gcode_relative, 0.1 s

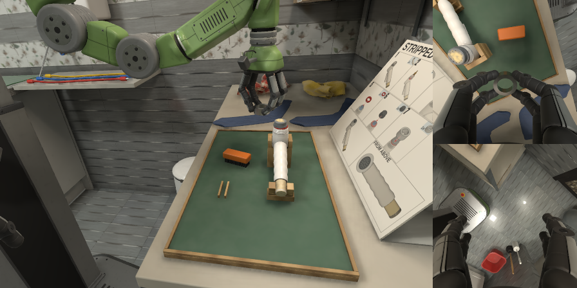R 404 -212 137, 11 6 -99, 76 -65 5, 126, tips 18 -74 147, 18 74 147, -18 74 147, -18 -74 147. L 542 354 139, 0 0 -100, -95 31 0, 21, tips 19 19 146, 18 -18 146, -18 -18 145, -18 19 146. Base. Camera 686 -239 360, -38 80 -47, 92 39 -7

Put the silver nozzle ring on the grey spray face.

T2 G91 G1 X5.2 Y-5.2 Z4.1 A-0.1 B-0.1 C10.1 S6.2
